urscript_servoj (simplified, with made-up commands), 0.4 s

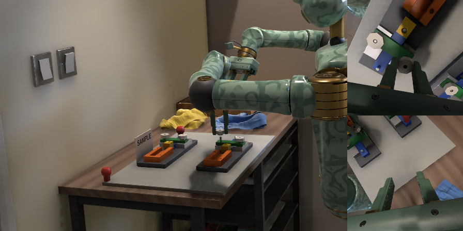R joints 129 74 -106 107 -84 79 -59, 514 -298 1019, 25 52 -82, 91 -42 1, 42. L joints 102 4 -83 86 -131 119 155, 480 -46 937, -1 -1 -100, 92 39 -1, 26. Torso joints 232. Base. Camera -116 1630 1394, 40 -89 -22, -92 -40 -7
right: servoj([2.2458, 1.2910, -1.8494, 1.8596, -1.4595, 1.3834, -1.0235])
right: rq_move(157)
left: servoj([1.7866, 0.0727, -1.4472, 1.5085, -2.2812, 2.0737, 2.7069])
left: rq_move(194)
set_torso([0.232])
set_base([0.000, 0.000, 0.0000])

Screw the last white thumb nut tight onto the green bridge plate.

left: servoj([1.7629, 0.0821, -1.4495, 1.5293, -2.2978, 2.0524, 2.7271])
left: rq_move(217)
set_base([0.000, 0.000, 0.0003])
